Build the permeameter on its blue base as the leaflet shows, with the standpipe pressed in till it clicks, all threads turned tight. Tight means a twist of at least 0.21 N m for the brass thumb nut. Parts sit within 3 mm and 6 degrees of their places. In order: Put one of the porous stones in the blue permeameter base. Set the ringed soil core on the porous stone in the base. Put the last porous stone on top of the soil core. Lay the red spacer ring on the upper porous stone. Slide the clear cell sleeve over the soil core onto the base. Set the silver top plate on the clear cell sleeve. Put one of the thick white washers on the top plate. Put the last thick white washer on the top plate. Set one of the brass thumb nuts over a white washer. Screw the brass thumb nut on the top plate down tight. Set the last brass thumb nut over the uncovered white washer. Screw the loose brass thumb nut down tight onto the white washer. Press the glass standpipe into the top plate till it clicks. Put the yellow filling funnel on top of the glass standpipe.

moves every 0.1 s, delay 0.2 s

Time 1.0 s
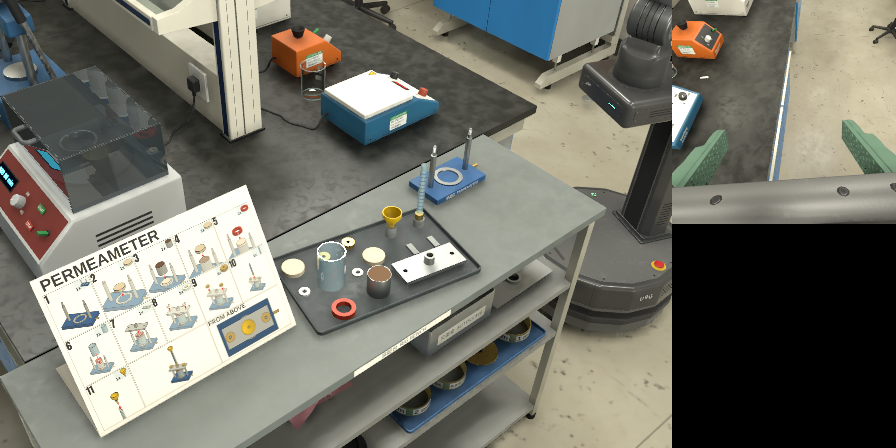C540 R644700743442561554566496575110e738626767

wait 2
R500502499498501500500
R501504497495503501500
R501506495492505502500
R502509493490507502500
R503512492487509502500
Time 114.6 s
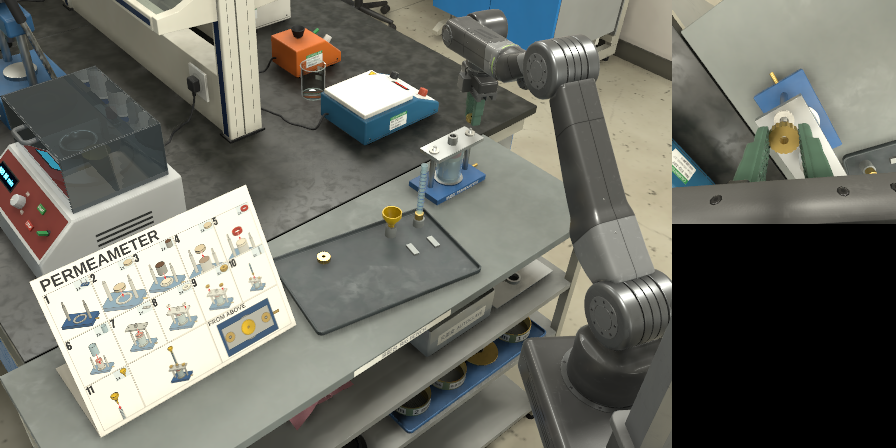C540 R581743635500600500524500403027e597659547

R501505498
R501510498500499500500
R501511499
R501508499
R501507499
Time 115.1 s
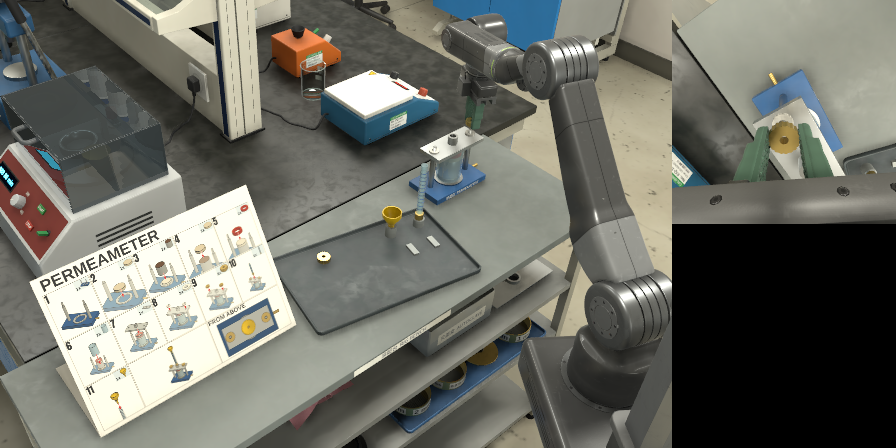C540 R581747635500600500525500403027e597660548

R501505499
R501503499
hold
hold
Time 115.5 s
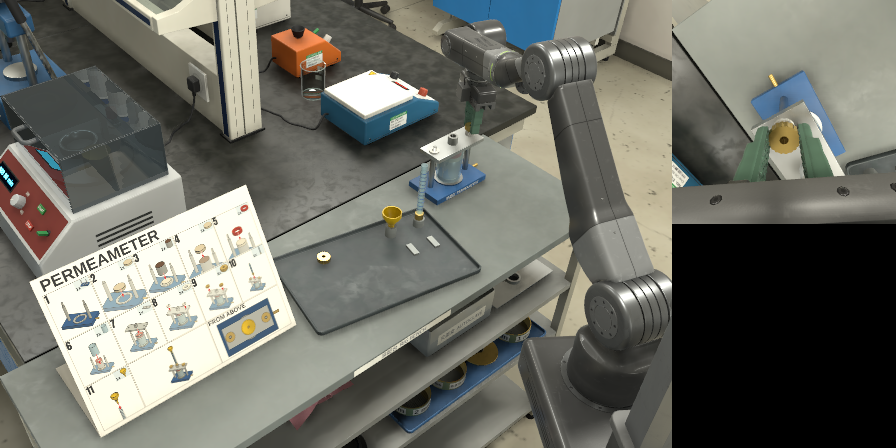C540 R581749635500600500525500403027e597661548

R501500498500521500500
R501500498500543500500
R501500498500551500500
R500500498500551500500
R500500499499552500500
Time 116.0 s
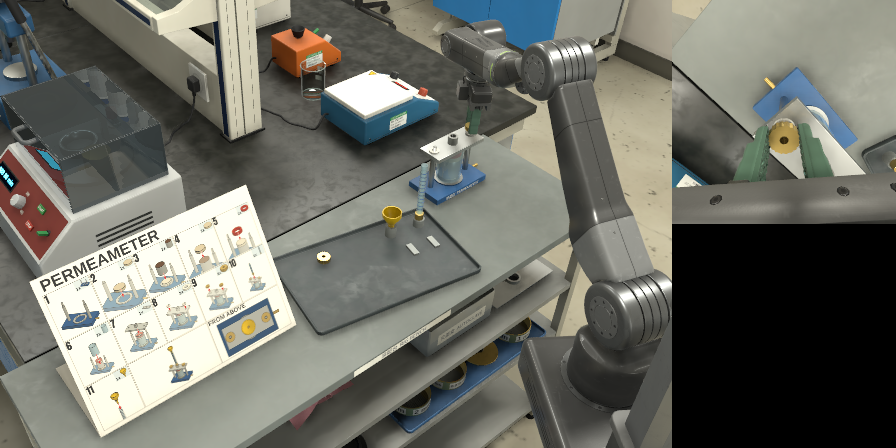C540 R581749635500600500485500401027e597660548

R501500499499552500500
R501500499500551500500
R501500499500551500500
R500500499500552500500
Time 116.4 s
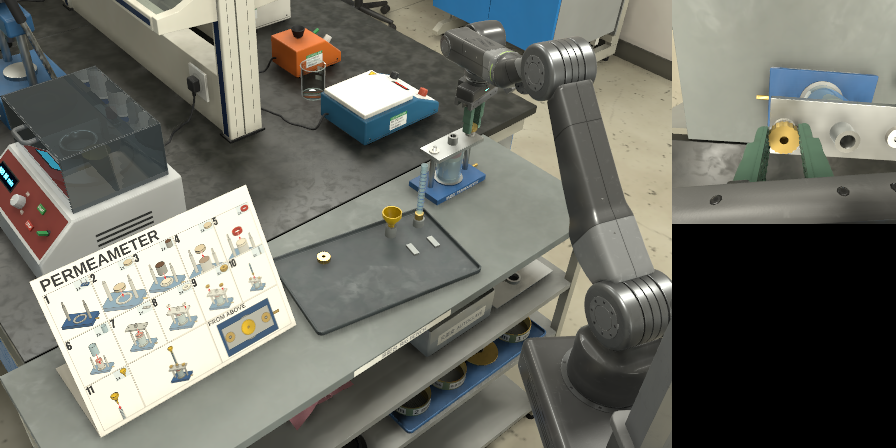C540 R581749635500600500421500439027e597661548

R500500499500552500500
R501500499500551500500
R501500499500551500500
R501500499500552500500
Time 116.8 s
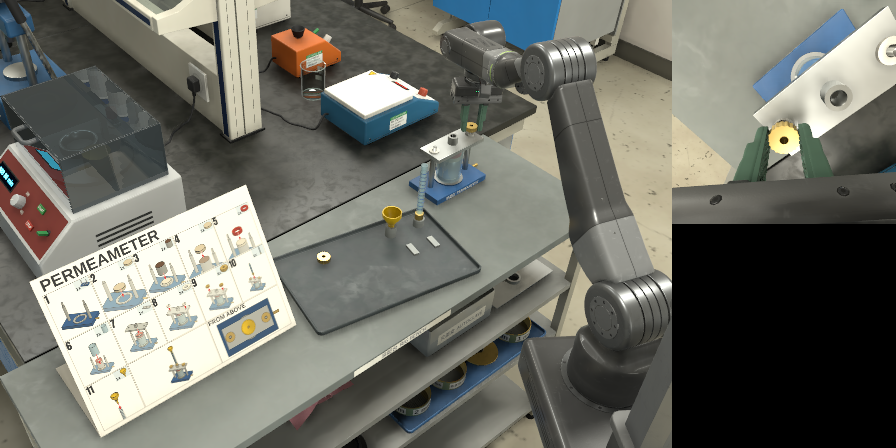C540 R581749635500600500401500511027e596661548

R501500499500552500500
R501500499500551500500
R501500499500551500500
R501500499500551500500
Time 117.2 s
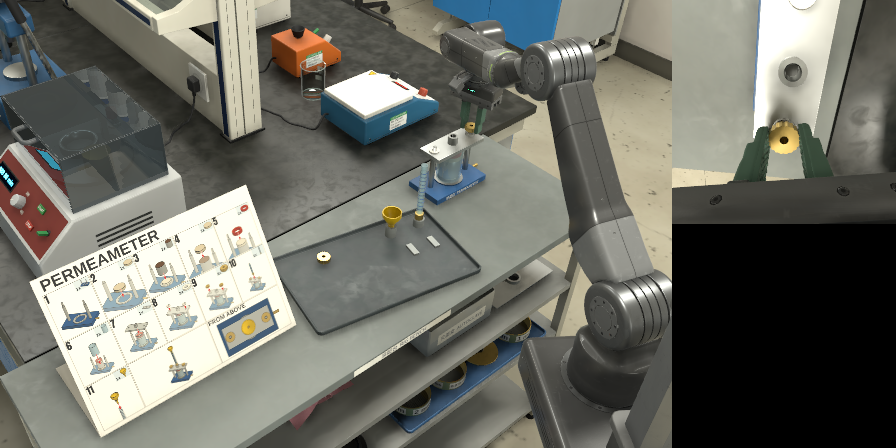C540 R581749635500600500436500577027e596661548

R501500499499552500500
R501500499499552500500
R501500499500551500500
R501500499500551500500
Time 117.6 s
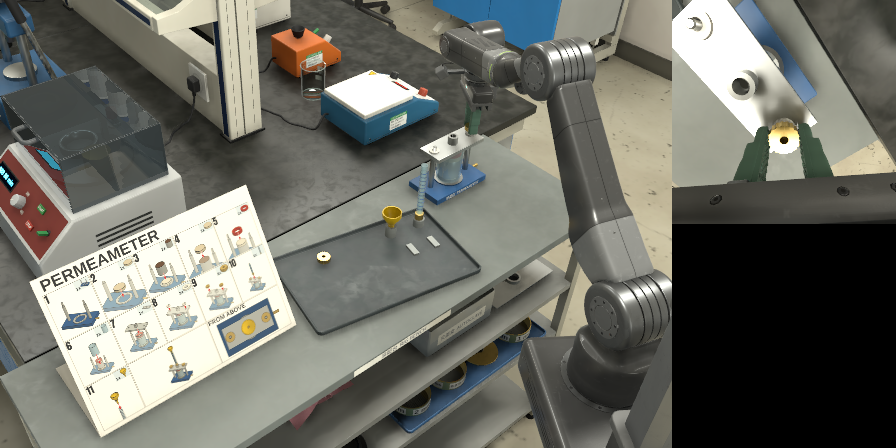C540 R581749635500600500507500600027e596661548

R501500499500548500512
R501500499500531500500
hold
hold
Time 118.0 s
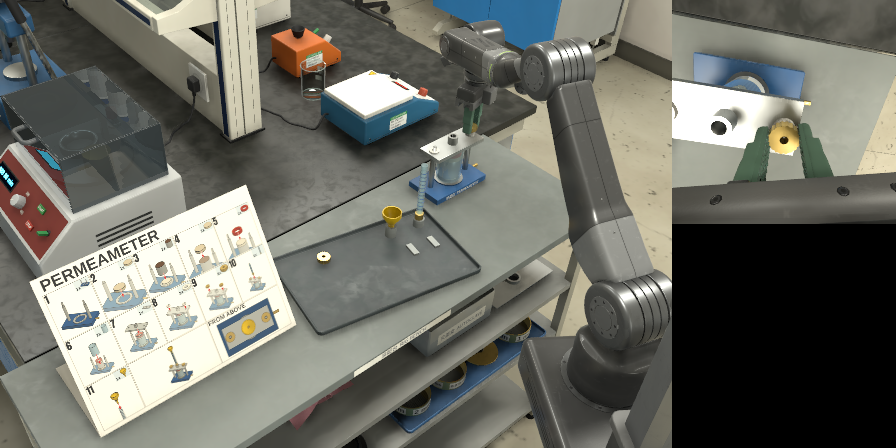C540 R581749635500600500570500572027e596661548

R501499499
hold
hold
R501499499500478500500
R501499499500456500500
